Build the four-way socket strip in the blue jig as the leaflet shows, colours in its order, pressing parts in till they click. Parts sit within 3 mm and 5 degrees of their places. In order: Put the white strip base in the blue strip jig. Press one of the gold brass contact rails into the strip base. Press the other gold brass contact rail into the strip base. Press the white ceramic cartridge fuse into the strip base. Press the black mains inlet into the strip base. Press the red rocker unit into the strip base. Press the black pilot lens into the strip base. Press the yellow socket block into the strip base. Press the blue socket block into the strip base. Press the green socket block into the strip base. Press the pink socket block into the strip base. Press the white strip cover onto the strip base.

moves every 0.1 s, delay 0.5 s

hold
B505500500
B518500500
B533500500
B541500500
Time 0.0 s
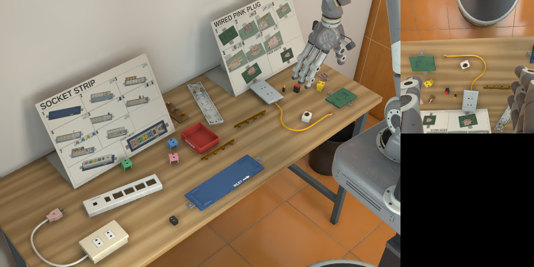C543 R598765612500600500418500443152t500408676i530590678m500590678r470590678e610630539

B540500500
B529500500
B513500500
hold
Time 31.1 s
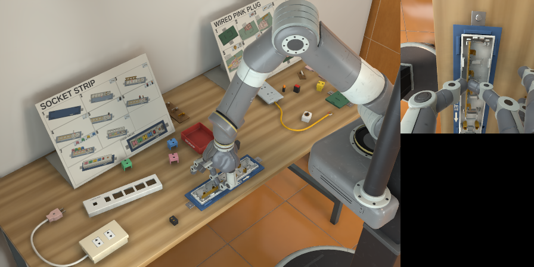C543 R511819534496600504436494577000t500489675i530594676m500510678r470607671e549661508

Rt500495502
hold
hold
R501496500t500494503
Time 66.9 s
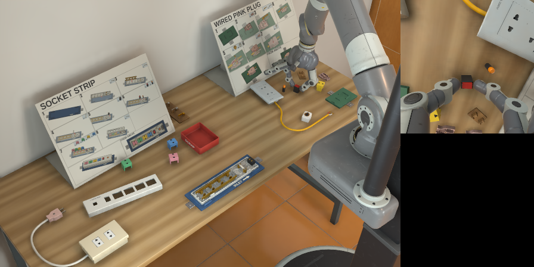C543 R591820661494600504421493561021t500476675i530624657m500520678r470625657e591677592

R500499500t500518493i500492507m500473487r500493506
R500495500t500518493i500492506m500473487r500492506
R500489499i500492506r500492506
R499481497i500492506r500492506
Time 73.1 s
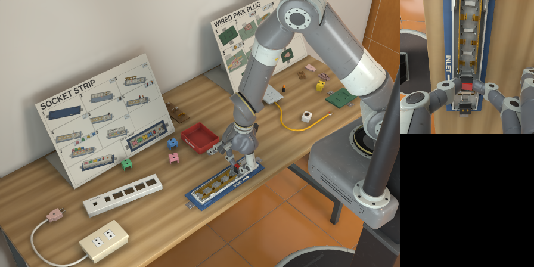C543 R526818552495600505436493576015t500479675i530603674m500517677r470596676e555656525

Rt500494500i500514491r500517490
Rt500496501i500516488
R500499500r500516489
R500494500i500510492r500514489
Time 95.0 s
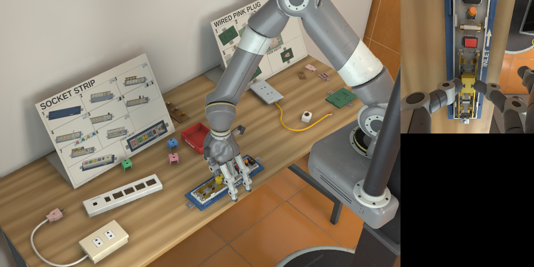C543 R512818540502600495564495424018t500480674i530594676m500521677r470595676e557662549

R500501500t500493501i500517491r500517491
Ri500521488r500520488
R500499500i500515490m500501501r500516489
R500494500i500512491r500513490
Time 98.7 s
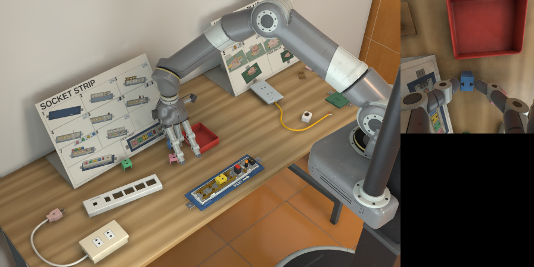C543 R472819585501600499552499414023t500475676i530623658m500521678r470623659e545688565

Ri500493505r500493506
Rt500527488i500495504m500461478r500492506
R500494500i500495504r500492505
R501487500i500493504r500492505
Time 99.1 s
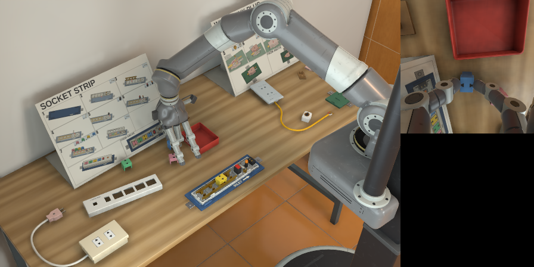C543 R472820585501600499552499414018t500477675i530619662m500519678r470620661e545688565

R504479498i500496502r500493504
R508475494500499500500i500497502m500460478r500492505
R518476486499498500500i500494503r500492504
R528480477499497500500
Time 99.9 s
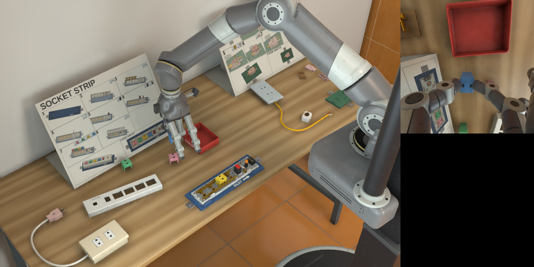C543 R476809581500600499553499415017t500478675i530606671m500518677r470602673e551678563

R543501467499496499500i500496502r500498501
R542502467499496499500
R538504469499496499500
R534507473499497499500
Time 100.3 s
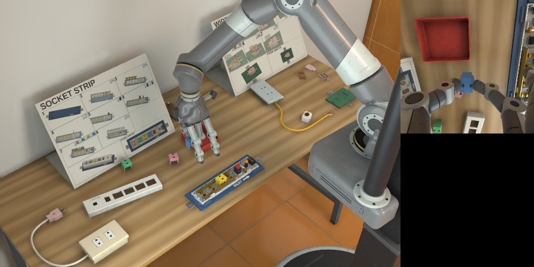C543 R493804567500600499558499418017t500478675i530599675m500518677r470597676e560663556

R526511480499498499500
R517515487
R508515493499499499500
R503512498
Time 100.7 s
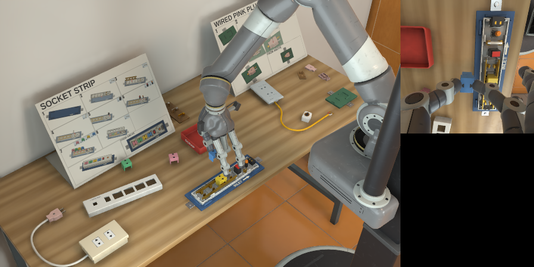C543 R511805552500600499563499422017t500478675i530595676m500518677r470595676e567655550

R500506501
hold
hold
hold
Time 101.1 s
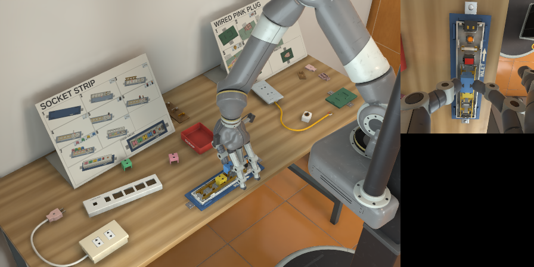C543 R520811546501600498564498424017t500478675i530595676m500518677r470595676e565655549

R500503500
R501506500500501500500
R501508500
R500507500
R500506500
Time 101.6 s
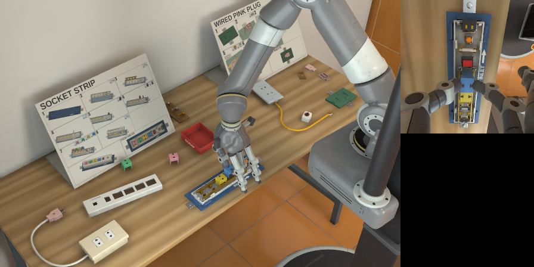C543 R520813546502600498564497424017t500478675i530595676m500518677r470595676e564656549

R500505500
R500505500
R500506500501500501500
R501509500
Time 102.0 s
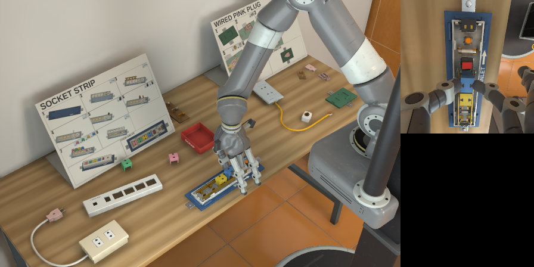C543 R520816546502600497564497423017t500478675i530595676m500518677r470595676e562658550

R501511500500500500500
R500510500
R501510500
hold
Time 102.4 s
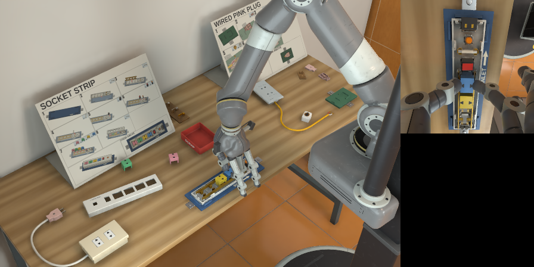C543 R520818546501600498564498423017t500479674i530595676m500519677r470595676e560659549

hold
R501503500
R501497499
R501496500
R500497500
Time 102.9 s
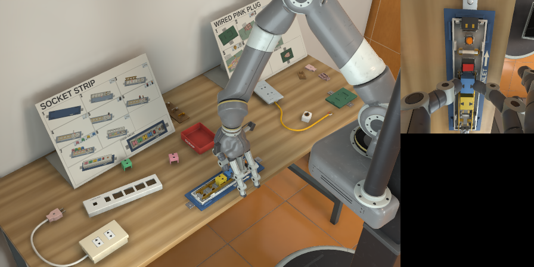C543 R520818546500600498564498423017t500479674i530595676m500519677r470595676e560659549

hold
hold
hold
R500502500t500520492m500469485
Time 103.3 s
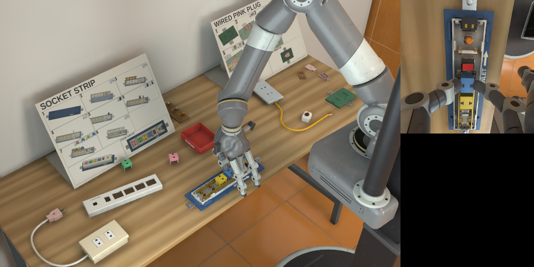C543 R520817546501600498564498423017t500479675i530595676m500519677r470595676e561658549

R500504500t500507498m500489496
R500503500t500499500m500501500
Rt500498500m500502500
Rt500497500m500502500
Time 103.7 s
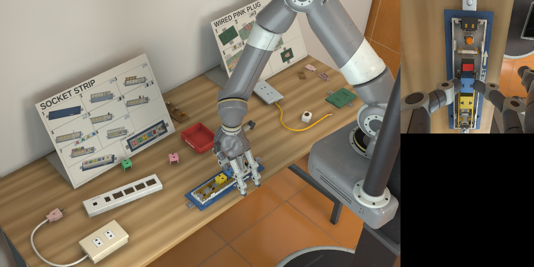C543 R520817546501600498564498423017t500479675i530595676m500519677r470595676e561658549

Rt500496500m500503500
Rt500493500i500515492m500507500r500514492
Ri500517491r500522487
Rt500496501i500517490r500523486
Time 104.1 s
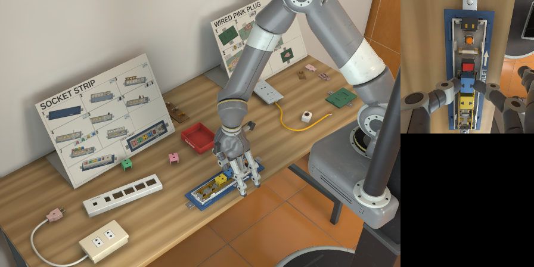C543 R520818546501600498564498423021t500477675i530595676m500521678r470595676e560659549

R500499500i500515489r500516489
R500494500i500513490r500510492
R500488500t500502500i500511491m500497500r500506495
R496483501t500506499i500504496m500490498r500503497
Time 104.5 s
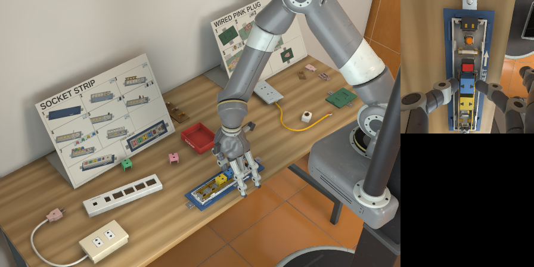C543 R520818546501600498564498423032t500471675i530605671m500527678r470606671e560659549

R489480502500501500500t500502500i500503497m500498500r500502498e510491496
R475482504500504500500t500508498i500500501m500490497r500500499
R462488505500507499500t500499500i500502498m500503501r500501499
R453494508500508499500r500501499
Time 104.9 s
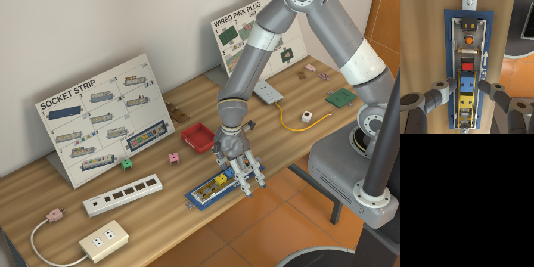C543 R520815546501600498564498423035t500470676i530622660m500528678r470622659e562657549

R449497508500509500500t500497501i500501499
R448499508500509501500
R448500508501509501500
R448500509501510501500
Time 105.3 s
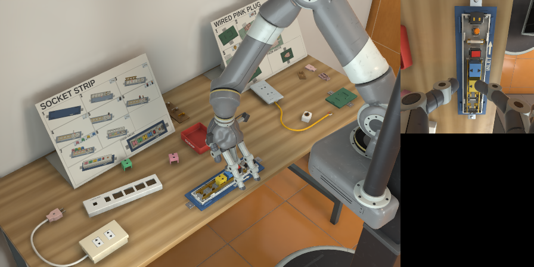C543 R509808548501600498559498419022t500475675i530623658m500520676r470623658e563656548

R448500508501510501500
R448500508501509501500
R448500509501509501500
R448501509500510501500
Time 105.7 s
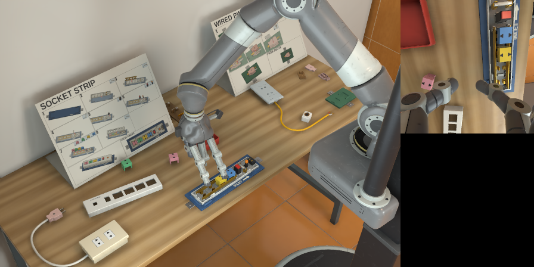C543 R486807552501600498547498412030t500472676i530625657m500525678r470624657e553666549

R449501508500509501500
R452502507501509501500
R458504506501509501500
R465506505501507501500
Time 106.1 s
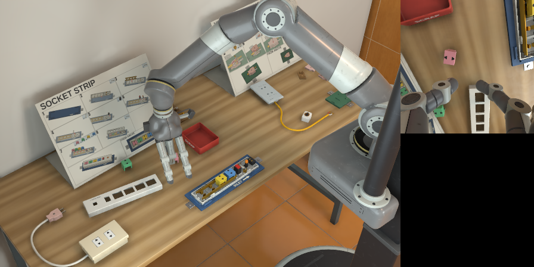C543 R463807556501600499533499406030t500472676i530624657m500525678r470624657e541679548

R474507505501505501500
R485509503
R494509501
R499505501
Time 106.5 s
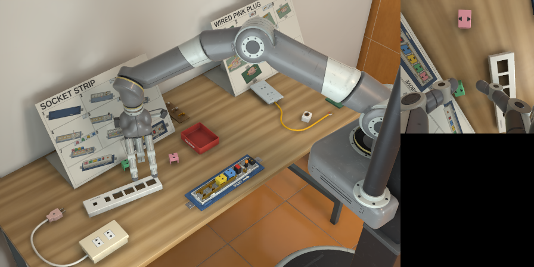C543 R442808559501600499519498402030t500472676i530624657m500525678r470624657e530699545

R500501501
R500500501
hold
R500500500
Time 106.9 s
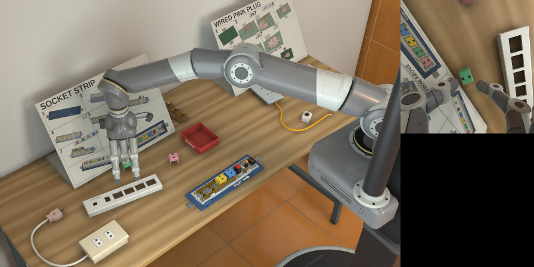C543 R434812560501600499514499401030t500472676i530624657m500525678r470624657e526713543

R500504500
R500508500500501501500
R500513500
R500514500t500504500m500497500
R500512500m500496500
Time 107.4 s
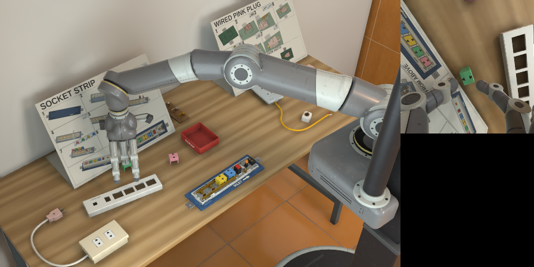C543 R434812560500600499515499401030t500472676i530624657m500525678r470624657e526712543

R499508500t500505500
R500504500t500504500m500496500
Rt500504499i500499501m500494498r500499501
Rt500514495i500496504m500478491r500494505
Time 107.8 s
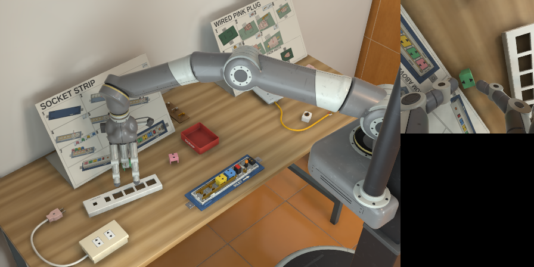C543 R434817560500600499514499401029t500472676i530624657m500525678r470624657e526715543

Rt500523490i500493506m500464482r500493506
Rt500526488i500492506m500461480r500492506
Rt500527488i500492506r500492506
R500499500i500492506m500462480r500492506
